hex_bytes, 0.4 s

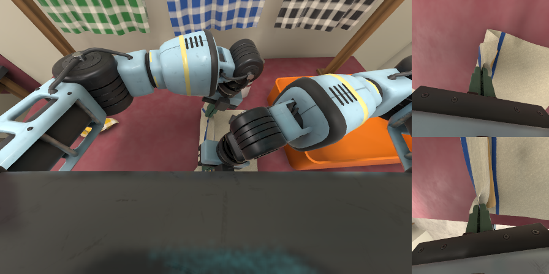R 3 395 105, -39 92 -2, 92 39 1, 2. L 12 398 297, -37 93 0, 93 37 0, 2. Base. Head 0 63. Camera 1276, 0 89 45, 100 0 0

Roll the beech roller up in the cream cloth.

80094B8E59888077F9F337FC9598EC9917FF81AF4E800800800800800
